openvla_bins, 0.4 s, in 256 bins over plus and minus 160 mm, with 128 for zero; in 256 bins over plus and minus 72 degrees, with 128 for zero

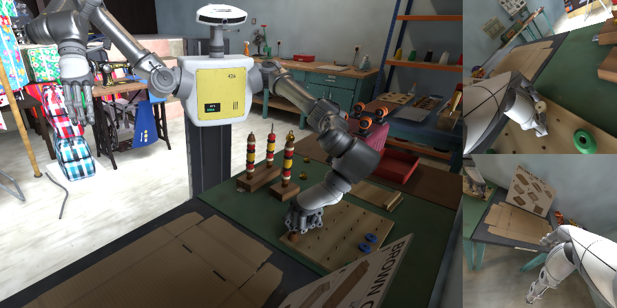R -379 -110 721, -1 89 45, 34 42 -84, 104, tips 9 -10 133, 25 112 135, 7 113 135, -11 113 131. L 187 200 714, -2 90 44, 96 -11 27, 16, tips 16 -29 122, 18 -74 123, 7 -47 80, -11 -44 71. Base. Camera 1305, 1 -90 -44

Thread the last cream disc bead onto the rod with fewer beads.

128 128 128 128 128 128 255 128 128 128 128 128 128 128 128 128 128 128 128 128 128 128 128 128 128 28 128 127 128 128 129 128 128 128 128 128 128 127 128 128 128
